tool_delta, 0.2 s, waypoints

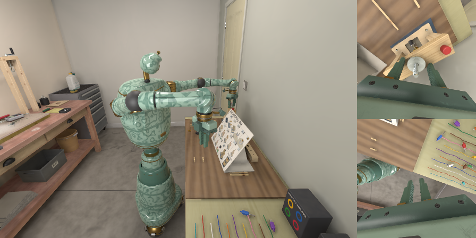R 95 412 635, 0 100 0, 53 0 -85, 17. L 470 545 1453, 2 100 -1, 82 -1 58, 58. Base. Camera 765, -2 41 91, 100 5 0

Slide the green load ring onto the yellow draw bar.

R500500500501500499500 L499500459501501501500 B500500500
